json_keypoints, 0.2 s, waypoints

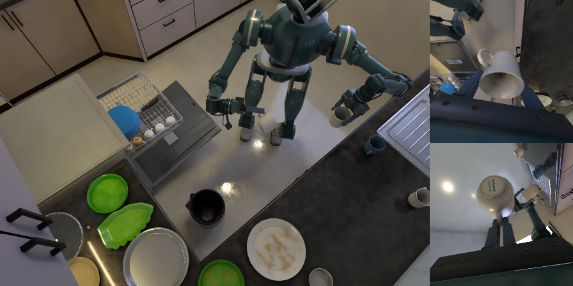R 502 -86 1165, -5 99 11, -48 7 -87, 8. L 389 262 1083, 20 -28 -94, 82 58 0, 76. Base. Camera 1154 -118 2158, -42 -11 -90, -25 97 0
{"right": {"points": [507.8, -204.7, 1151.9, 509.0, -86.5, 1176.7, 495.6, -84.5, 1152.5]}, "left": {"points": [364.8, 295.2, 1195.3, 428.2, 289.2, 1082.8, 349.5, 233.8, 1082.5]}, "base": [0.0, 0.0, 0.000]}

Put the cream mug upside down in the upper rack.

{"right": {"points": [506.8, -204.5, 1152.5, 506.2, -86.1, 1174.3, 496.5, -84.6, 1156.5]}, "left": {"points": [364.0, 295.1, 1196.4, 423.3, 286.4, 1083.9, 352.8, 236.7, 1083.6]}, "base": [-16.8, -19.2, 0.007]}
